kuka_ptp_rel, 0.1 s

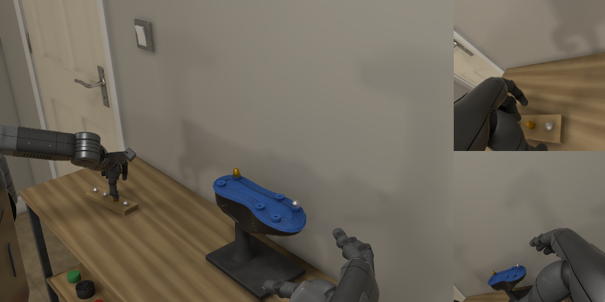R joints 38 38 -15 108 -77 53 -146, 461 -98 357, -21 95 -22, 93 27 25, 96, tips 15 -12 123, 21 106 124, 4 106 125, -13 107 122, -28 104 102. L joints 94 115 -113 105 34 -52 83, 239 711 85, 6 15 -99, -39 -91 -16, 42, tips 15 -6 122, 15 -83 118, 7 -44 74, -10 -40 66, -22 -39 60. Torso joints 302. Base. Camera 246 -622 785, 20 88 -43, 97 -24 -6

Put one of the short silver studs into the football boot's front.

L: PTP_REL {A1 -0.67, A2 -1.80, A3 -0.54, A4 -3.20, A5 4.17, A6 1.56, A7 -2.51}
L: GRIP(28.6)
L: SET_thumb({thumb_x 0.6, thumb_y -2.7, thumb_z -2.3})
L: SET_index({index_x 0.4, index_y 3.7, index_z 0.3})
